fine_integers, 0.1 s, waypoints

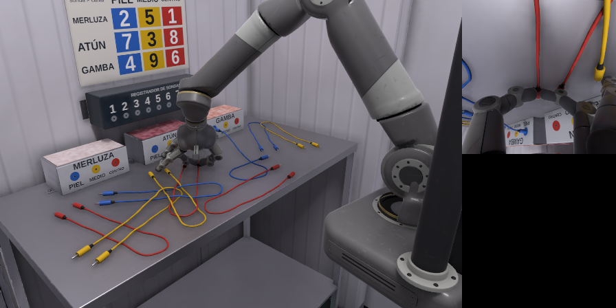R 647 177 11, 40 -21 -89, 57 82 6, 4, tips 0 -15 159, 30 118 163, 0 11 161, -30 109 169. Base. Camera -266 682 475, 76 -52 -39, -58 -82 -2
64734,17742,1119,8216,25460,-1105,356,0,-1550,15915,3034,11779,16258,0,1136,16094,-3034,10934,16925,0,0,0

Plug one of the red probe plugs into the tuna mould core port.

64591,17725,2502,8190,25473,-1233,68,0,61,14745,3034,10868,16848,0,-1421,14352,-3034,10639,17099,-1,0,-4
